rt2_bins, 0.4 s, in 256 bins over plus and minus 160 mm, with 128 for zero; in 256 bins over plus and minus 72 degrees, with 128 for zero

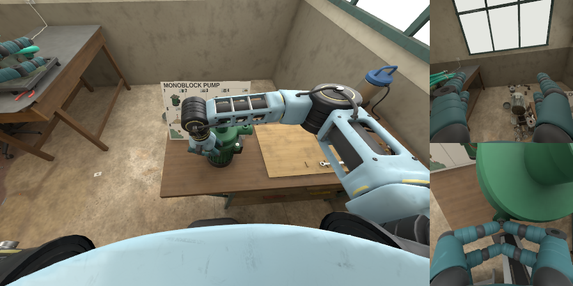R 390 7 195, 9 -9 -99, -27 -96 6, 3, tips 19 -9 109, 19 10 110, -19 5 108, -19 -6 108. L 477 426 527, 100 4 -7, 3 -99 -14, 112, tips 19 66 131, 19 -66 131, -19 -66 131, -19 66 131. Base. Camera 122 -3 674, 53 -4 -84, -8 -100 0

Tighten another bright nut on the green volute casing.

0 134 136 128 136 125 59 255 128 134 120 128 121 116 128 121 118 128 136 118 128 128 128 128 128 128 0 128 128 128 128 128 128 128 128 128 128 128 128 128 128 128
